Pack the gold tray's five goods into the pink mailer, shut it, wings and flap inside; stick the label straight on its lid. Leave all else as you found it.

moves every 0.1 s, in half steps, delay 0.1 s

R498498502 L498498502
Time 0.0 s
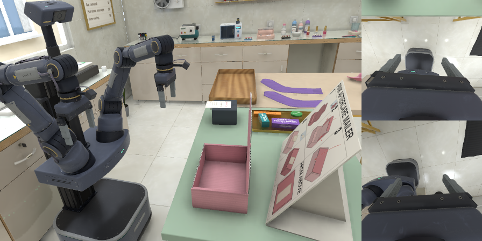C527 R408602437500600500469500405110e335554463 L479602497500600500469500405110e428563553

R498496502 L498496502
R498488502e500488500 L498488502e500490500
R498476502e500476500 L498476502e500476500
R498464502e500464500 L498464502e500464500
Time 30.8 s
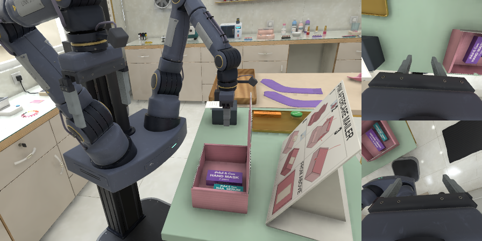C527 R458553368500600500445500417110e395506413 L537612465500600500477500403052e504504517

L583512594
L588512587
L591514585500502500500
L592516580
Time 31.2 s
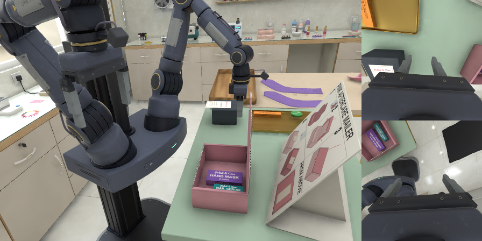C527 R458553368500600500444500417110e395506414 L554614485500600500477500403052e506505522

L596516580
L596514580
L594514580
L588514577
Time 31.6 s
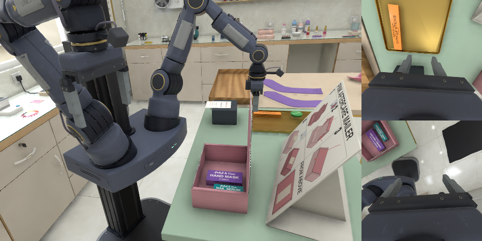C527 R458553368500600500445500417110e395506414 L577618505499600499476499403052e519511519

L568512560
L546506538
L522502518
hold
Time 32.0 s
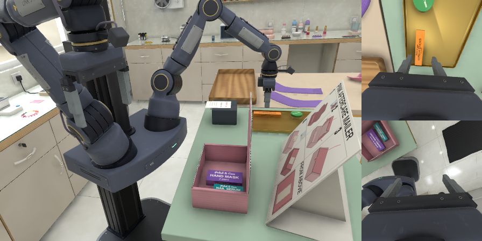C527 R458553368500600500445500417110e395506414 L591620517500600499476499403052e527516519

hold
hold
hold
hold
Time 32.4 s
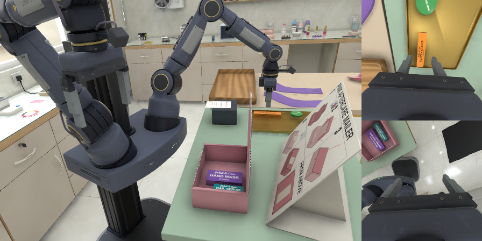C527 R458553368500600500445500417110e395506414 L591621517500600500476500403052e527516519

hold
hold
L498498498
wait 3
L498516502500500500492
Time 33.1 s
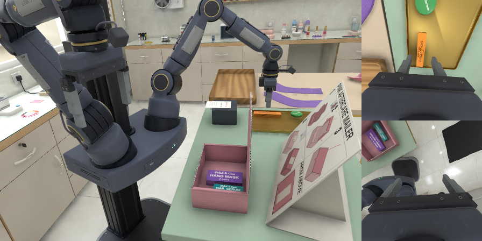C527 R458553368500600500445500417110e395506414 L591621517500600500476500403052e527516519

L500532502
L500544502
L500546502
L498544502
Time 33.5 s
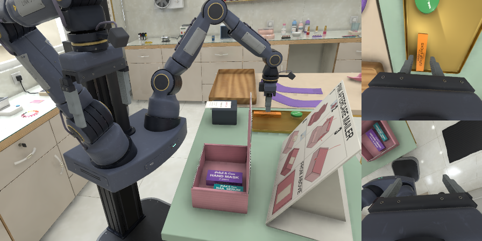C527 R458553368500600500445500417110e395506414 L591630517500600500476500403044e532519518

L498536500
L498518500
L498506500
hold
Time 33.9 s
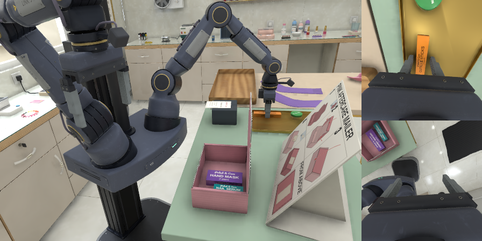C527 R458553368500600500445500417110e395506414 L591635517500600500476500403044e534522517

L498498500500500500473
hold
hold
hold
hold
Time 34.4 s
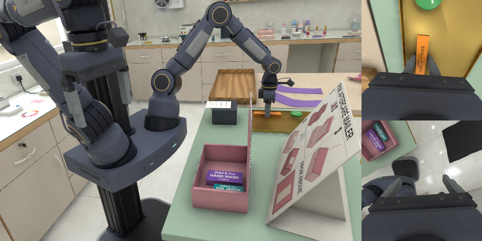C527 R458553368500600500445500417110e395506414 L591635517500600500476500403025e534522517

hold
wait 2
L498478500
L498454500
L493428497
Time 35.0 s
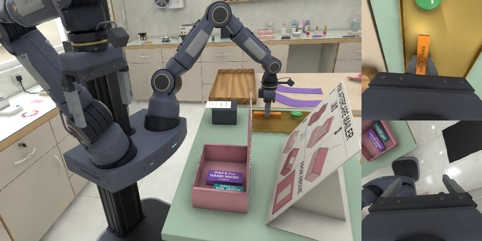C527 R458553368500600500445500417110e395506414 L591633517500600500476500403025e533521518

L486414488
L461424467
L437446445
L419470428
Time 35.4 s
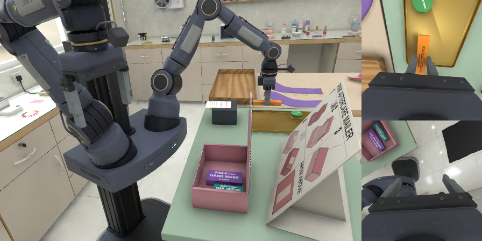C527 R458553368500600500444500417110e395506414 L587617514500600500476500403025e523513519

L412486423
L412494423
L412496423
L410494419500498500500
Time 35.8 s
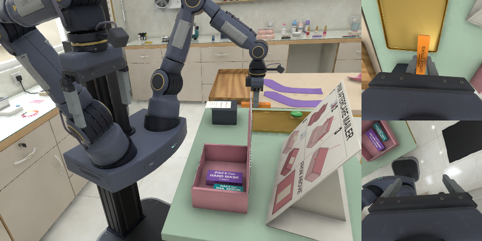C527 R458553368500600500444500417110e395506413 L570613497500600500476500403025e511507521

L410494421
L410494423
L412494421
L417496418
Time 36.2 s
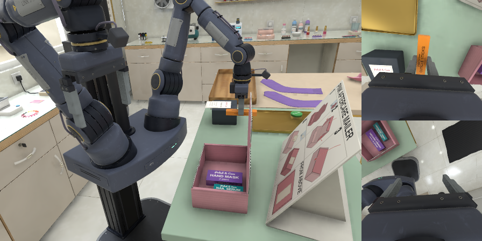C527 R458553368500600500445500417110e395506413 L550612479501600500477500403025e505505521

L422498411
L433498403
L446500398
L455502390
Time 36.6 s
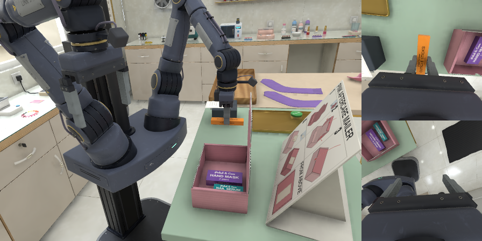C527 R458553368500600500445500417110e395506414 L534612460501600500477501403025e504504513

L465504391
L479506388498498500500
L495508395
L505508418
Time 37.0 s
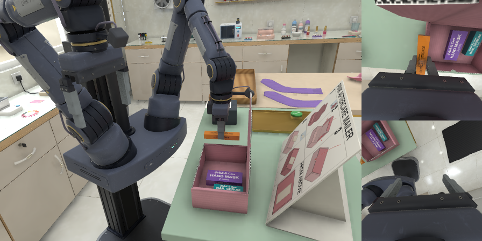C527 R458553368500600500445500417110e395506414 L527613432500600501478501403025e507508490

L508506448
L508502476
hold
hold
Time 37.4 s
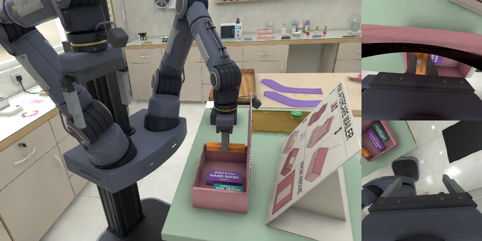C527 R458553368500600500445500417110e395506414 L528614422500600500478500403025e508511484

hold
hold
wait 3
L501498504
hold
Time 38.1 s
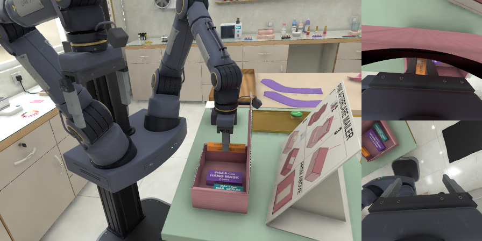C527 R458553368500600500445500417110e395506414 L528614422500600500478500403025e508511484

hold
hold
L500518502
L500538502
L501556504
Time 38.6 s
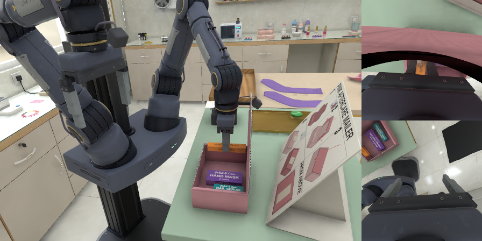C527 R458553368500600500445500417110e395506414 L529616422500600500478500403025e509511483

L498562502
L498558502
L498550502
L500536502
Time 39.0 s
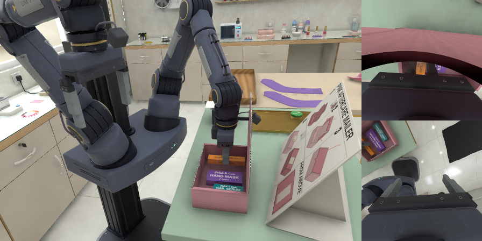C527 R458553368500600500445500417110e395506414 L529630422500600500478500403025e512516475

L500526502
hold
L498502502
hold
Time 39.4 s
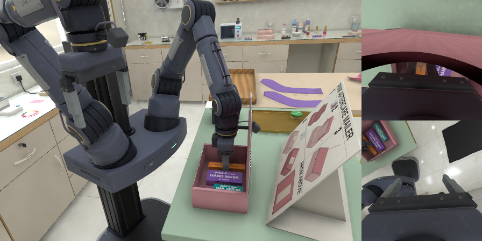C527 R458553368500600500445500417110e395506414 L529635422500600500478500403025e513518473

hold
L500500502500500500510
hold
hold
hold
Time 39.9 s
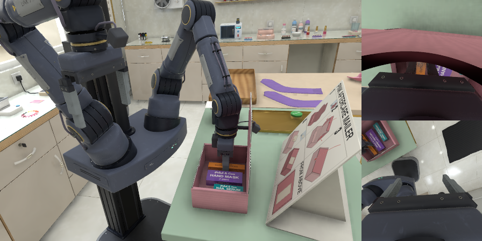C527 R458553368500600500445500417110e395506414 L529635422500600500478500403035e513518473

hold
hold
L496478503
L494452503
L493424503
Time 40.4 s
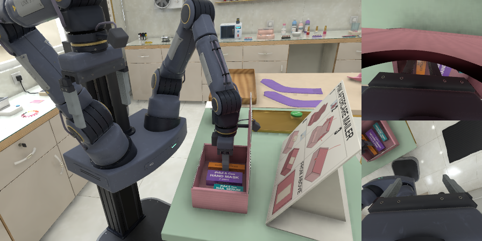C527 R458553368500600500445500417110e395506414 L528630423500600500478500403035e511515475

L491410508500502500500
L486414533500510500500
L483436562500520500508
L497464590500536500500
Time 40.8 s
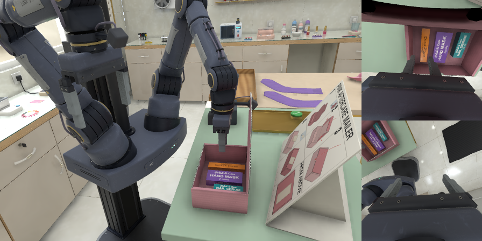C527 R458553368500600500445500417110e395506414 L526614427500600500472500404035e508510485

L513486612500550500500
L530496618502560502500
L543498612502562502500
L560502601500558500500
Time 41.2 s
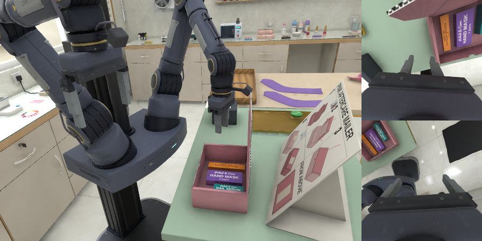C527 R458553368500600500445500417110e395506413 L530611450500600500438500421043e507505507

L578504589500554500500
L595506572502548500500
L608508553502540500500
L616510541502534498500
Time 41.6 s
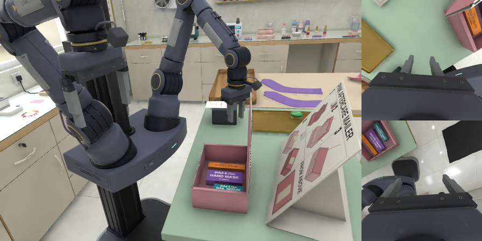C527 R458553368500600500444500417110e395506414 L548612468499600499413499450043e509506518

L615510536500530498500
L614510534500528500500
L618512533500530500500
L616512531500530498500
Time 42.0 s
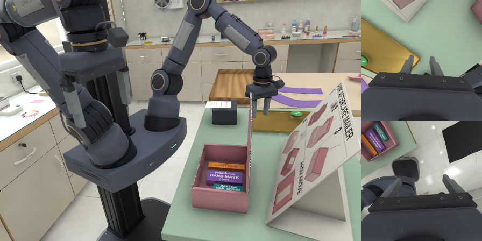C527 R458553368500600500445500417110e395506414 L573614476499600500404499471043e519511515

L614510532500528498500
L616510533500530498500
L616510533500530498500
L614510534502528498500
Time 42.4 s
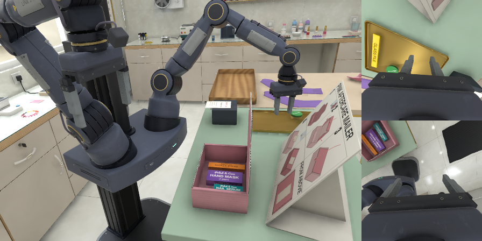C527 R458553368500600500445500417110e395506414 L598617483499600499400499493043e533521513

L616510531500530498500
L609510530500528498500
L601510528500526498500
L582508523500520498500
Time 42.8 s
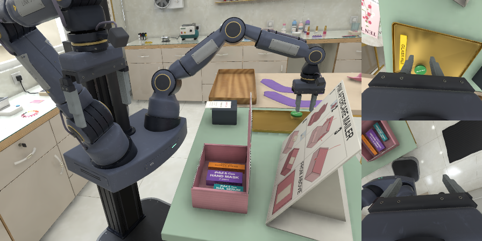C527 R458553368500600500445500417110e395506414 L623619490499600500401499514043e548537511

L558504516500514498500
L530500507500508498500
hold
hold
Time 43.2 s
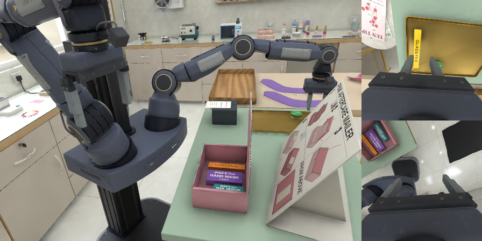C527 R458553368500600500445500417110e395506414 L633621493499600499403499524043e557553508

hold
hold
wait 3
L496498499
hold
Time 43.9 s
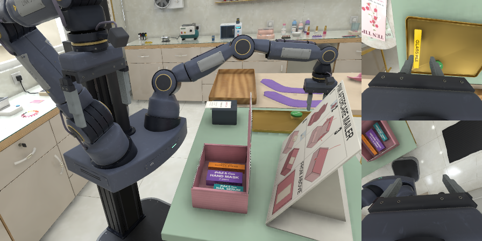C527 R458553368500600500445500417110e395506414 L633621493500600500403500523043e557553508

hold
hold
L510514498500500500497
L522530498
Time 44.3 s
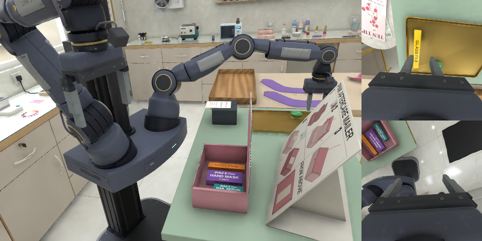C527 R458553368500600500445500417110e395506414 L634621493500600500403500523043e557555508

L518544499
L510548500
L502546500
L500538500
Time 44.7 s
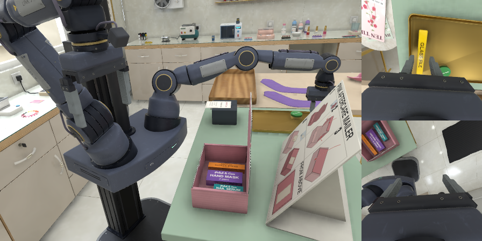C527 R458553368500600500445500417110e395506414 L637631493499600500403499523040e560564506

L498522500
hold
hold
L498496500500498500473
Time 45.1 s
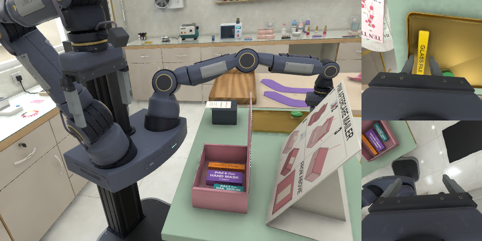C527 R458553368500600500445500417110e395506414 L637635493500600500403500523040e560566506

L498498500
hold
hold
hold
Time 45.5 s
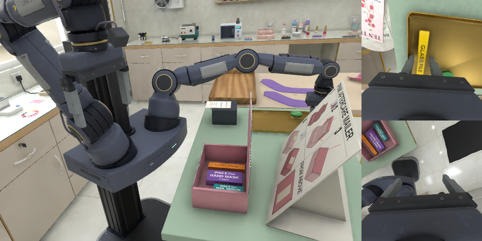C527 R458553368500600500445500417110e395506414 L637635493499600500403499523033e561566506

hold
hold
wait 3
L492478501
L484454503
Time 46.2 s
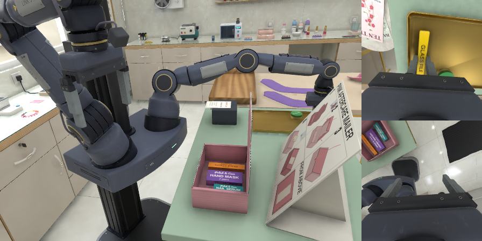C527 R458553368500600500445500417110e395506414 L637634493499600500403499523021e560565506

L472428505
L460414503
L436420498
L413444492
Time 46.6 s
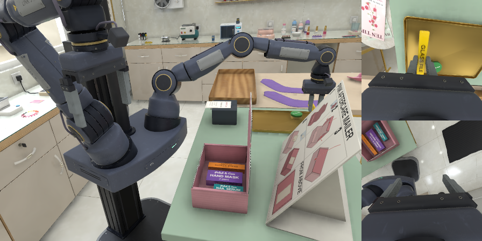C527 R458553368500600500444500417110e395506414 L630619493500600499403500522021e556551509

L395466485
L384486479
L378494476
L378496476
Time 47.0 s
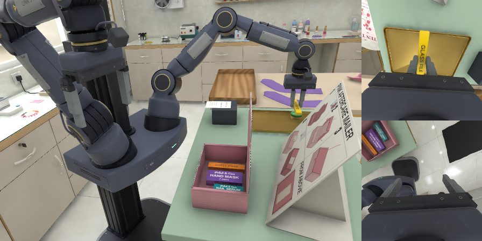C527 R458553368500600500444500417110e395506414 L608614489500600500403500523021e541528515

L380496478
L378496476
L378494476
L378494476
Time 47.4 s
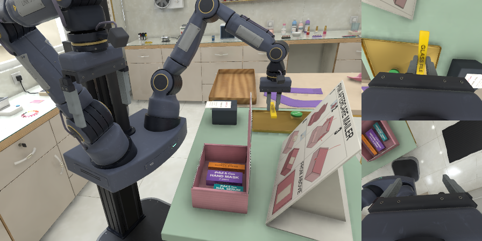C527 R458553368500600500444500417110e395506414 L582613484500600500403500522021e526515519

L379496476
L381496475
L382496467
L388496458500500500500
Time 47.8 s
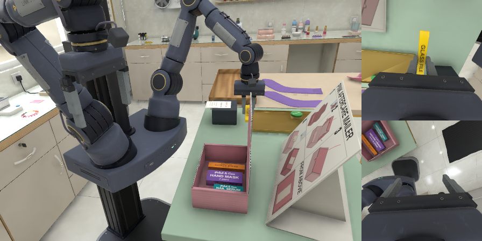C527 R458553368500600500445500417110e395506413 L553612477500600500403500522021e510507524

L395496440
L405498426
L420500411
L432502399
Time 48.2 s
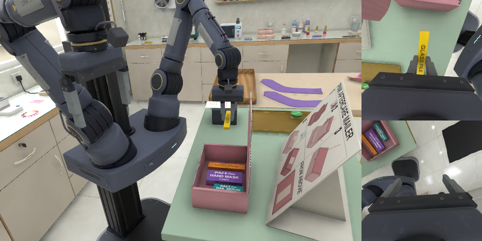C527 R458553368500600500444500417110e395506413 L535612464500600500403500522021e508506522

L445502390
L452502387e518512409
L459502388
L461502387
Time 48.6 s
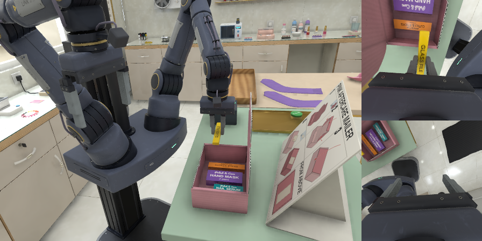C527 R458553368500600500445500417110e395506414 L522612436500600500403500522021e513509500

L465504389
L468506394
L476506415
L483504442
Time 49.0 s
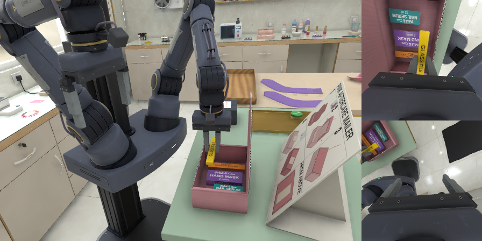C527 R458553368500600500445500417110e395506414 L516614414500600500403500522021e514514481

L493502473
L499500492
hold
hold
hold
